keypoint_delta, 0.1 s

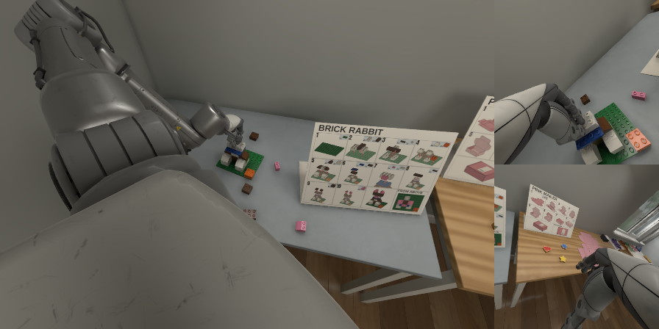R 658 412 -76, 0 100 0, 83 0 56, 104, tips 9 -10 133, 25 112 135, 7 113 135, -11 113 131. L -45 644 554, 0 100 2, -40 2 -91, 0, tips 17 -40 134, 24 -55 134, 6 -57 132, -11 -44 71. Base. Head 55 55. Camera 767, 0 82 57, 100 0 0

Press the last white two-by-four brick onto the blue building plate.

R501500502 L499509499500500496500501496t501492498i500497501m500498502r500500498 B500500500
